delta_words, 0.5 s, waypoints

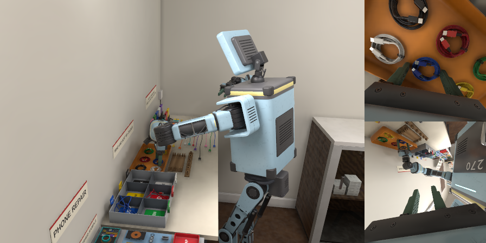R 277 519 1884, -53 20 -83, 85 9 -52, 31. L -118 856 1586, -6 100 -1, -24 0 97, 78. Base. Camera 872, 1 35 93, 100 -3 0

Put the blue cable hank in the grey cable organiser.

R right 0 L down 2 away 1 close 15 B500500500
